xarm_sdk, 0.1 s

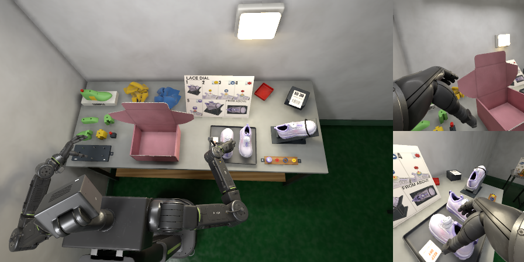R 490 -420 156, 52 16 -84, 23 -97 -4, 77, tips 13 -5 105, 18 84 105, 3 84 105, -11 85 102, -24 84 87. L 390 296 343, 32 -64 -70, -91 1 -42, 81, tips 13 10 103, 18 -89 104, 3 -90 105, -10 -90 102, -24 -88 86. Base. Camera 64 -358 1389, 37 8 -93, 3 -100 -7
right.set_servo_cartesian([489.7, -419.8, 155.7, -177.1, -32.7, 11.7])
right.set_gripper_position(813)
right.move_thumb(12.7, -5.4, 104.6)
right.move_index(17.7, 84.1, 105.3)
right.move_middle(3.3, 84.4, 105.3)
right.move_ring(-10.5, 84.9, 102.2)
right.move_little(-23.7, 83.9, 87.5)
left.set_servo_cartesian([390.0, 295.9, 342.6, -148.6, -35.5, -109.8])
left.set_gripper_position(850)
left.move_thumb(12.7, 10.4, 103.3)
left.move_index(17.7, -89.1, 104.2)
left.move_middle(3.4, -89.6, 105.2)
left.move_ring(-10.5, -90.1, 102.1)
left.move_little(-23.6, -88.0, 85.7)
base.move(0.0, 0.0, 0.0)

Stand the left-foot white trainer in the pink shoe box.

right.set_servo_cartesian([469.9, -445.1, 162.8, -179.5, -42.7, 3.9])
right.set_gripper_position(807)
right.move_thumb(12.7, -5.3, 104.2)
right.move_index(17.8, 84.0, 105.3)
right.move_middle(3.3, 84.0, 105.2)
left.set_servo_cartesian([390.0, 296.1, 342.5, -148.6, -35.5, -109.8])
left.move_thumb(12.6, 10.3, 103.3)
left.move_index(17.8, -89.0, 104.3)
left.move_middle(3.3, -89.5, 105.3)
left.move_ring(-10.6, -90.1, 102.1)
left.move_little(-23.6, -87.9, 85.7)
base.move(0.0, -0.1, 0.0)
